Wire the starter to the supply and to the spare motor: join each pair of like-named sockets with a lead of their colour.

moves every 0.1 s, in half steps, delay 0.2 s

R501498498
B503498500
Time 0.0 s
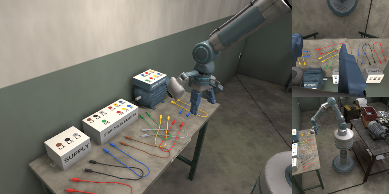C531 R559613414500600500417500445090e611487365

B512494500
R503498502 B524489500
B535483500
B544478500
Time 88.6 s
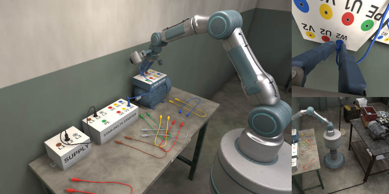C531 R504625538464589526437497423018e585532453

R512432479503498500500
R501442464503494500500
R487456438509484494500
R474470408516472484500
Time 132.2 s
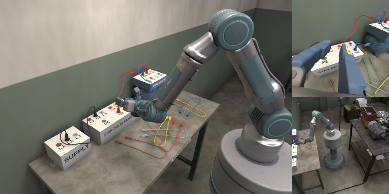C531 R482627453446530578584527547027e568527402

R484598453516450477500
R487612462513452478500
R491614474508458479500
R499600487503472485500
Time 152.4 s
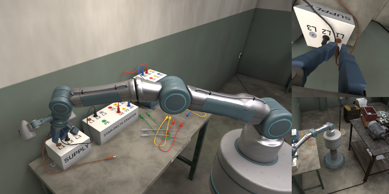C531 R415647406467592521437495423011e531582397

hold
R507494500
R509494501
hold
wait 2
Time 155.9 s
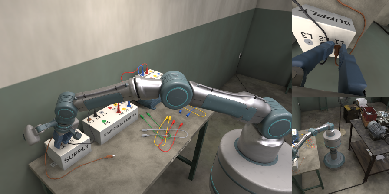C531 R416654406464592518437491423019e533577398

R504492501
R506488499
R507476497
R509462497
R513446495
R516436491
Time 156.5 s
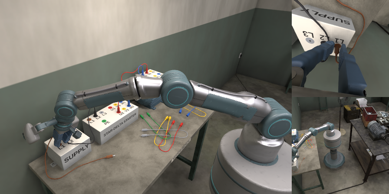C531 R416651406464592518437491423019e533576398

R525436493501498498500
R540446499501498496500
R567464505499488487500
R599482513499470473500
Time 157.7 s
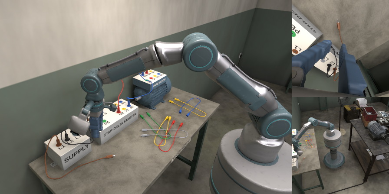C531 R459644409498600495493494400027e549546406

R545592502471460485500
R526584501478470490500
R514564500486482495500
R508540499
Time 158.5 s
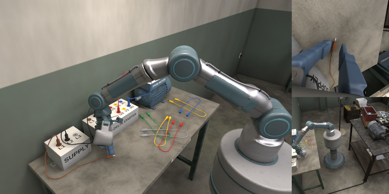C531 R471670410517595473528470409027e541559415

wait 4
R501498498
hold
hold
hold
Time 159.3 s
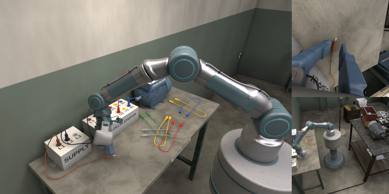C531 R471670410517595474527470409027e541560415

R503510502500498500495
R503524502500494500500
R503530502
R502526501500498500491
R502520501
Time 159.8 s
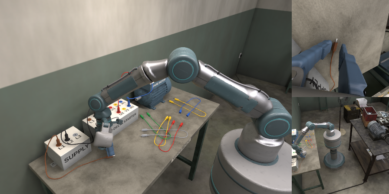C531 R471673410518595474529470409022e540562415

R500514503
R503506502
hold
R504498501502490501500
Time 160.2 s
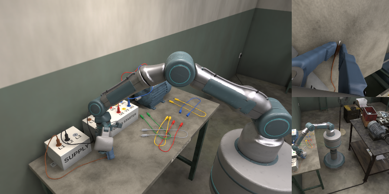C531 R471678411518595474530469410013e538565416

R504498501502478501500
R504498501501466498500
R506496502503458495500
R508496503509456487500
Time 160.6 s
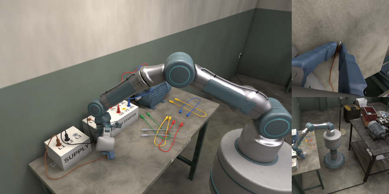C531 R471678411520595476537470412013e538566415

R508494503514460480500
R507494505519462477500
R507494507523462477500
R507494505525464478500
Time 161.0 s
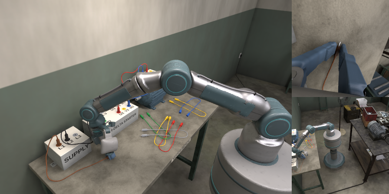C531 R472678412534594489559470425013e534574411

R507494505526466479500
R507496505530466482500
R505496503531466483500
R505498503534466487500
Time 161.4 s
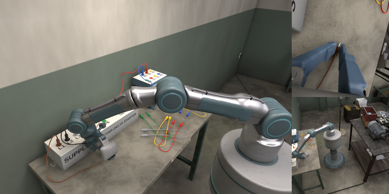C531 R472677413548586516573471438013e530587403

R504496505535468488500
R505496503538472490500
R503496502542478493500
R504496501544486496500
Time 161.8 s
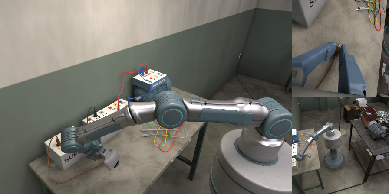C531 R472676414549573547584475451013e529595392

R506498499546492500500
R506498499539494503500
R506498499531496505500
R506498499522498503500
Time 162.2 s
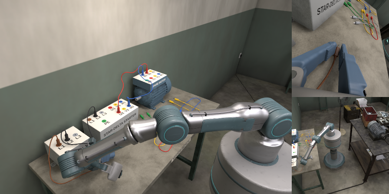C531 R472675414545552573588487455013e530606383

R507500500513500502500
R506502502
R506504502
hold
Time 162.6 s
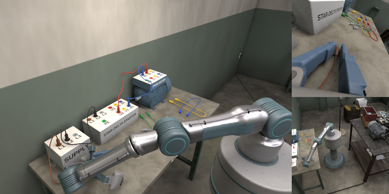C531 R472675414542539582589497455013e531614380

hold
hold
hold
hold
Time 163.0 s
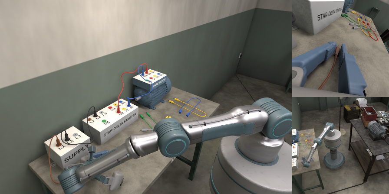C531 R472675414542539582589497455013e531615380

hold
R506500502500500500493
R506500502500500500493
R506500502499500502493
hold
R505502503498500499494
R506502502498500499494
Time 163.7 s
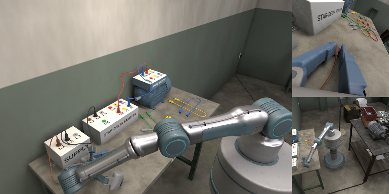C531 R472675414542538582589498455011e531614380

R506502502500500500494
hold
R506498502
R505474503
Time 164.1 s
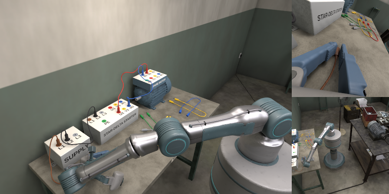C531 R472675414542538582589498455011e531614380

R503444502498504503500
R503422502495516518500
R502416504493530534500
R497422508493536541500
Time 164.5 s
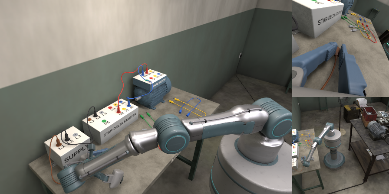C531 R472670414543539582589498455011e530608380

R494432508492538543500
R492440511495538543500
R490444515495536543500
R487452518492536543500
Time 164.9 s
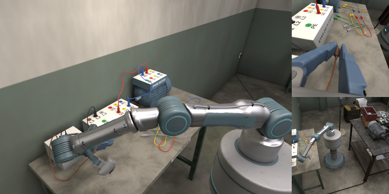C531 R471654415548555569573518434011e530593386

R484456520492536543500
R480460525494536544500
R477464526494536544500
R476466527492536543500
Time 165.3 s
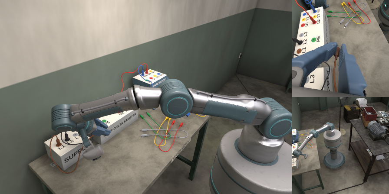C531 R467644419544573553544534417011e532581393

R474470531492536543500
R470474533494536544500
R470476533494536544500
R468480536494536544500
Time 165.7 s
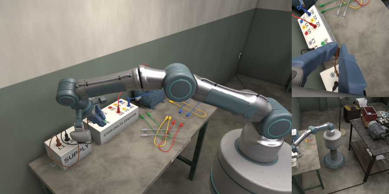C531 R461637425531587539507539408011e536569401

R467482538494536544500
R466486542494536544500
R462490544494536544500
R460498547494536544500
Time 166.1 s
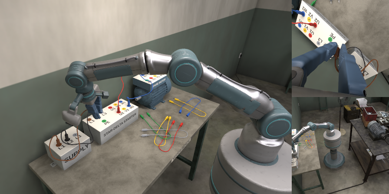C531 R454634433511595529470531410011e541559408

R459504549494536544500
R457516551494536544500
R459530549495534543500
R471548538497524529500
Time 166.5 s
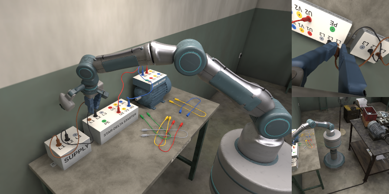C531 R445634443488596525439512422011e545552414

R484556523499512516500
R493546510
R500528503
R503510500502500501500
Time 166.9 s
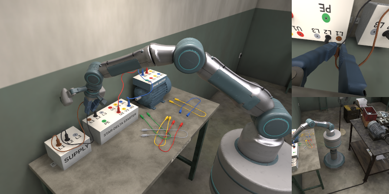C531 R438643452472592526425495434011e545554418

hold
hold
hold
hold
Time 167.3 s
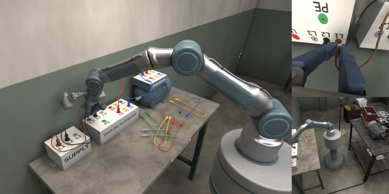C531 R437647452471592526425495434011e544555418

R506504499
R506512499501500498500
R506512499
R504510498
R504506498
R503506500
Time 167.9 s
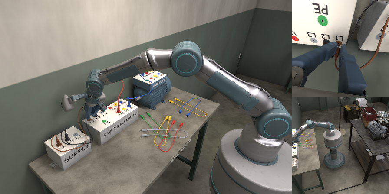C531 R438650452472592527425496434011e544556418

R503510500
R503512500
R503508500
hold
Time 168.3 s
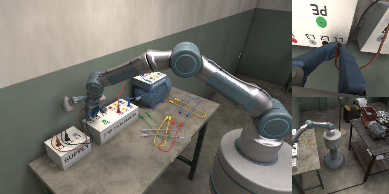C531 R438652452471592527425496434011e543557418

R503506500500500500500
hold
hold
R504500501
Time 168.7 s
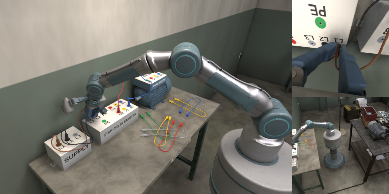C531 R438653452471592528425496435011e543557418

R504498501500500500510
R504496501500500500508
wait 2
R503496500
R495492507501500498500
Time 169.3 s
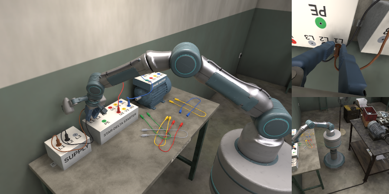C531 R438653452471592527425496434019e543557418

R489488512503500495500
R490490515503500495500
R493492514504500498500
hold
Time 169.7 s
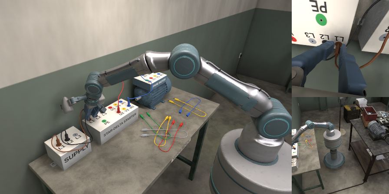C531 R436652454473592528425498434019e542560419

hold
R502496501500500500481
hold
hold
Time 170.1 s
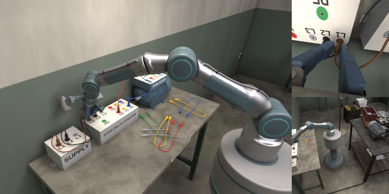C531 R435651455474592530424500434019e541562419

hold
hold
hold
hold
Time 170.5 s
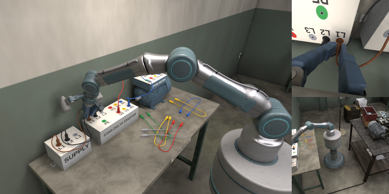C531 R435651456474592530425500434012e541562419

hold
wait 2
R504504501
R504512501
R504518501
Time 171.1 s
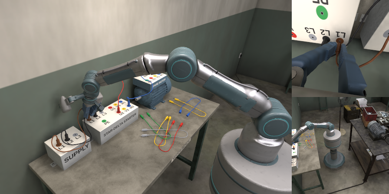C531 R435651456474592530425500434012e541562419

R506524499
R507530500
R507538500
hold
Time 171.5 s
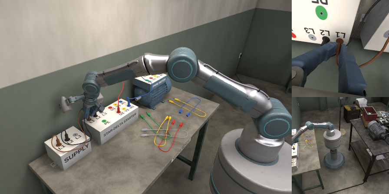C531 R435652456473591530425499434012e540562419

hold
R506528499
R506520499
R506516499
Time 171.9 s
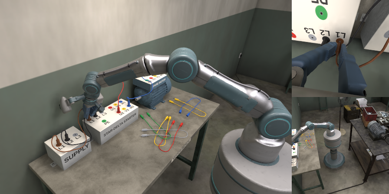C531 R435652456473591531424499435012e540563419

R504512501
hold
hold
R506510499505500506500
R507510497512500514500
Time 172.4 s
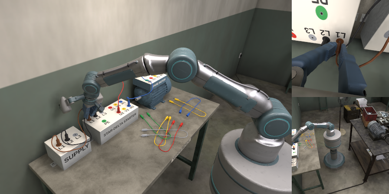C531 R435652456473591531424500435012e540563419

R507510497516500516500
R508510496514500515500
R508514496
R508520496
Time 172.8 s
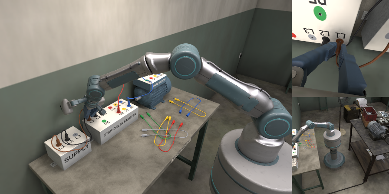C531 R435652455466586538424499435011e542558417

R507524497498500499500
R507530497
R508536496
R508540496
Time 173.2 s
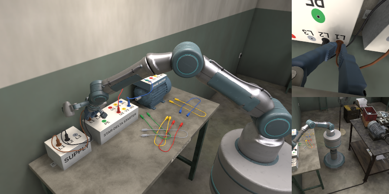C531 R435653455462583541425498434011e543556416

R507532497
R507530497
R506518499
R506504499
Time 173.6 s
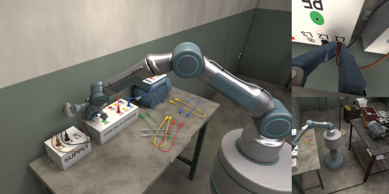C531 R435654455461583541425497434011e543557416

R504498501
R504494501
hold
hold
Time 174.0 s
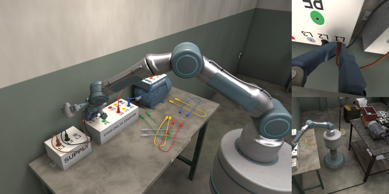C531 R435654455463583541425498434011e543556416

R503494500500500500510
R503494500500500500507
hold
hold
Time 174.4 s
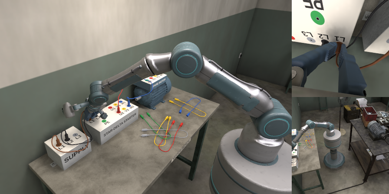C531 R435654455463584540425498434012e543556416

R504494498
R503490495
R506478492
R508466491
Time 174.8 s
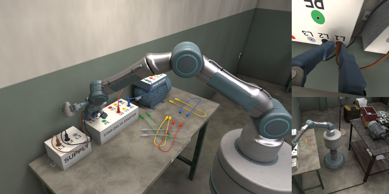C531 R435653455463584540425498434018e543556416

R512450486
R516438484
R525432486
R537438492502498497500
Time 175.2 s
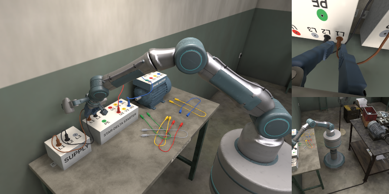C531 R437646453463584540425498434018e546552415

R564450506505490486500
R597464521506478470500
R618476533509470460509
R620486537510466454500
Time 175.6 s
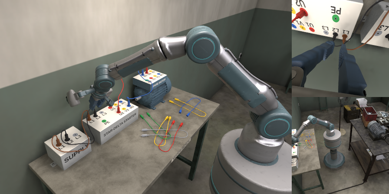C531 R447634452466585540428505430018e553541413

R612494534510464451500
R605498534510464451500
R602502535512464452500
R599502532513466450500
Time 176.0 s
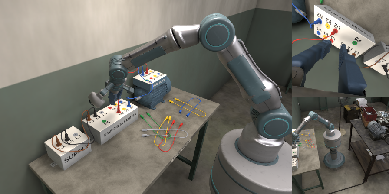C531 R471632460485590540454529416027e564532416

R596504533513466450500
R594504533511464449500
R591506534510464451500
R589508533512466452500
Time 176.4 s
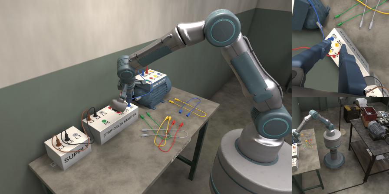C531 R492633466505589546491546412027e568528417

R589510533512466452500
R589510533512464452500
R589512533512464452500
R586516533513464450500
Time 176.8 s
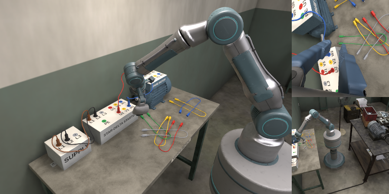C531 R510635473521580556531548418027e570527417

R586520533512466452500
R588526534513466453500
R588534534513464453500
R586544533512464452500
